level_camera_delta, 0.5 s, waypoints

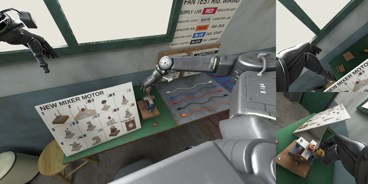R 62 435 384, 0 100 -1, -96 0 -27, 16, tips 8 26 103, 21 53 105, 4 55 105, -9 36 47, -18 35 43. L -305 172 292, 0 100 0, 31 0 -95, 81, tips 13 10 103, 18 -89 104, 3 -90 105, -11 -90 102, -24 -88 86. Base. Camera 1390, 0 75 66, 100 0 0

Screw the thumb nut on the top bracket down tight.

R499489500500501500506t499497500i500504500m500503501r500500500l500500500 L500500500500500500500
